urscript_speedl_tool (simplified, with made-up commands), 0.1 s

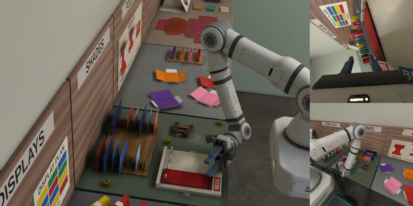R 239 996 1261, -58 16 -80, 20 98 5, 48. Base. Camera 1067, 3 51 86, 100 -5 0

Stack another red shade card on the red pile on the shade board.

speedl(in_tool([0.062, -0.027, 0.015, -0.13, -0.34, -0.57]), a=5)
rq_move(222)
set_base([0.000, 0.000, 0.00])
